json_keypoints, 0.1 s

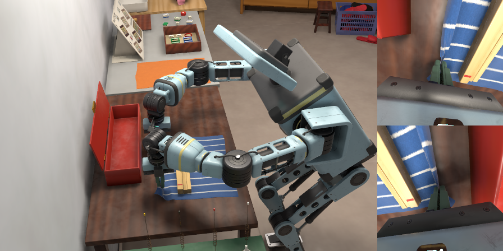R 631 -84 29, 0 0 -100, 100 -10 0, 3. L 650 170 31, 0 0 -100, -100 8 0, 4. Base. Camera 674 1359 1154, -10 -80 -59, -99 16 -5
{"right": {"points": [630.6, -84.4, 149.5, 619.9, -83.2, 29.4, 642.5, -85.4, 29.5]}, "left": {"points": [650.9, 169.6, 150.7, 638.6, 170.8, 30.8, 662.2, 168.8, 30.7]}, "base": [0.0, 0.0, 0.000]}

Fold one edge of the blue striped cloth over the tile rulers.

{"right": {"points": [607.4, -82.3, 180.0, 595.3, -81.1, 59.9, 620.3, -83.5, 60.0]}, "left": {"points": [628.8, 171.0, 181.7, 615.4, 172.4, 61.7, 641.1, 170.2, 61.6]}, "base": [0.0, -0.1, 0.000]}
